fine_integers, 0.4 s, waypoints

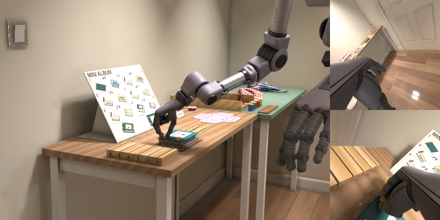R 375 -471 49, 4 -3 -100, 79 -61 5, 8, tips 12 34 124, 21 56 126, 5 56 126, -12 41 58, -27 39 53. L 593 425 239, 0 0 -100, -100 0 0, 96, tips 15 12 123, 26 -105 124, 5 -106 125, -16 -106 122, -40 -102 103. Base. Camera 1124 891 439, -47 -86 -19, -88 48 1
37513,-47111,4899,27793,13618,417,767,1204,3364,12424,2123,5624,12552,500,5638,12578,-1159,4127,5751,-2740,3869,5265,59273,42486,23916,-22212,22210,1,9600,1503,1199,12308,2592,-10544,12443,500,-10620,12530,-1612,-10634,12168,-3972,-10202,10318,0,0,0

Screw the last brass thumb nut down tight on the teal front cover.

37523,-47243,4572,30858,-638,11,0,1840,4548,12124,2025,5045,12357,500,5198,12302,-1155,4193,5623,-2732,3935,5128,59266,42489,23914,-22214,22214,0,9600,1500,1196,12309,2592,-10541,12444,500,-10617,12530,-1612,-10634,12168,-3972,-10201,10319,-5,-29,0
